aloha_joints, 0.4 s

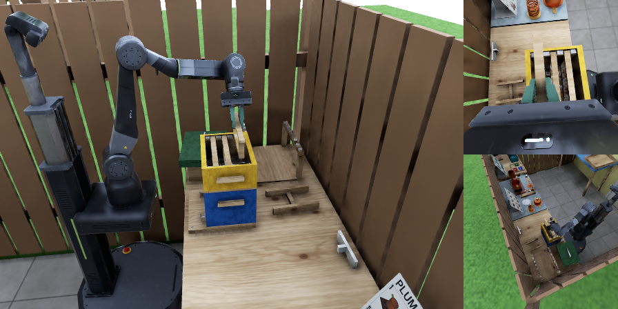R joints -17 24 76 -32 89 -74, 542 -36 399, 3 -55 -84, -100 -6 0, 19. Torso joints 384. Base. Camera 483 -1147 948, 3 85 -52, 100 -5 -3
[-0.293, 0.410, 1.320, -0.561, 1.560, -1.289, 0.17, 0.384, 0.000, 0.000, 0.000]

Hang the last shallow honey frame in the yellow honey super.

[-0.292, 0.438, 1.410, -0.565, 1.461, -1.227, 0.00, 0.384, 0.000, 0.000, 0.000]
